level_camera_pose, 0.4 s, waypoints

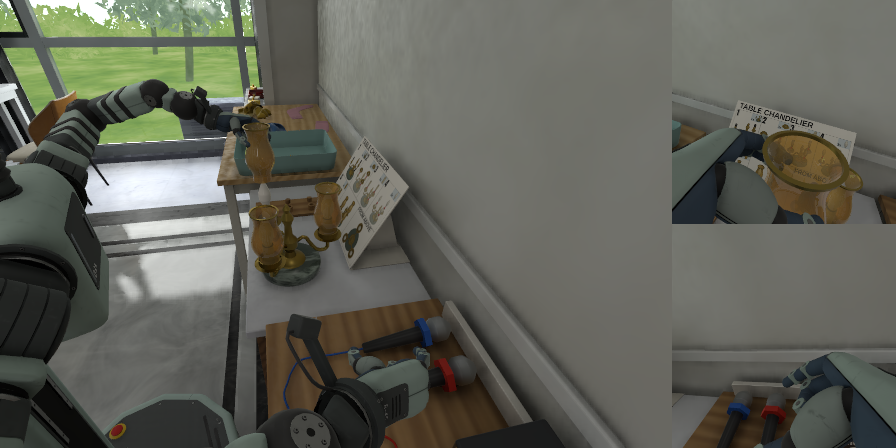R 69 360 250, -1 57 82, 100 -1 1, 47, tips 12 -1 104, 12 79 105, 5 37 62, -9 34 55. L -204 288 833, 65 51 -57, -66 0 -75, 53, tips 13 -6 105, 20 -70 106, 5 -73 105, -8 -35 47. Base. Camera 648, 1 55 83, 100 -1 0
R517590313499557582600499501047t500500500i500500500m500500500r500500500 L449572458565551443434500425053t500500500i500500500m500500500r500500500 B500500500

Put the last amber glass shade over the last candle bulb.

R517590312499557582600499501047t500499500 L449592459565551443434500425038t501488500i500503499m500508499
